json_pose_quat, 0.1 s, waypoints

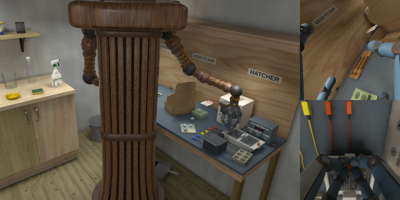R -17 -737 912, 0 0 -100, -16 -99 0, 10, tips 0 -14 178, 14 0 178, 0 15 179, -16 -1 180. L 591 -162 1043, -12 -99 0, -99 12 1, 109, tips 0 65 179, 110 0 179, 0 -64 179, -129 0 171. Base. Camera -1605 -22 1858, 91 -7 -42, -6 -100 3
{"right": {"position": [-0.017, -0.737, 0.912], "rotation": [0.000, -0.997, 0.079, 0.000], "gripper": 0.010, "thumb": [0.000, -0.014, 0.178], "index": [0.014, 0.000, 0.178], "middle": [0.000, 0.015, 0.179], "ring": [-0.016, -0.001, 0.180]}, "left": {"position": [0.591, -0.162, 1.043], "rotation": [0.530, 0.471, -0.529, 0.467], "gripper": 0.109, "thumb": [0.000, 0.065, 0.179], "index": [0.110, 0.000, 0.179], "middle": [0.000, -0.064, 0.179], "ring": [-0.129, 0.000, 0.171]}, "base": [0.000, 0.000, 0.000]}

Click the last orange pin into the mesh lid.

{"right": {"rotation": [0.001, -0.997, 0.078, 0.001], "gripper": 0.000, "thumb": [0.000, 0.000, 0.169], "index": [-0.007, 0.000, 0.165], "middle": [-0.002, -0.008, 0.165], "ring": [0.009, 0.000, 0.165]}, "left": {"position": [0.591, -0.161, 1.043], "rotation": [0.530, 0.471, -0.528, 0.467], "gripper": 0.110, "thumb": [0.000, 0.064, 0.179]}}
